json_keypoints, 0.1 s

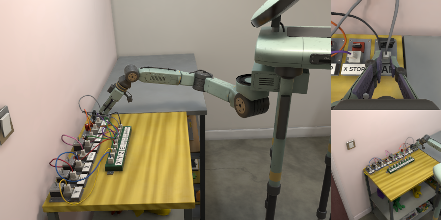R 955 -52 53, 61 17 -77, 30 -95 3, 17. Base. Camera 140 1326 754, 30 -86 -42, -95 -31 -5
{"arm": {"points": [881.7, -72.2, 145.5, 949.8, -34.6, 52.3, 960.8, -69.9, 53.5]}, "base": [0.0, 0.0, 0.000]}

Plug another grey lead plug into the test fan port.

{"arm": {"points": [878.6, -73.0, 148.5, 946.7, -35.4, 55.3, 957.8, -70.7, 56.5]}}
